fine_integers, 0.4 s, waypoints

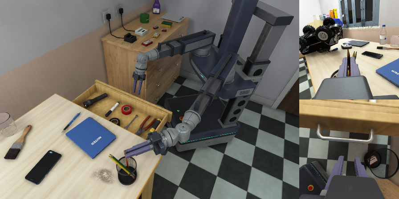R 624 77 677, 21 23 -95, 72 -69 0, 26. L 767 663 893, 98 18 -4, 18 -98 0, 5. Camera 798 1034 1523, -20 -70 -69, -97 24 4
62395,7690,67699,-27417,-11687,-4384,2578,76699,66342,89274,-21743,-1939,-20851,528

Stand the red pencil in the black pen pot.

62396,7690,67699,-27389,-11672,-4439,2578,76744,66370,89062,-21870,-1971,-20704,2627
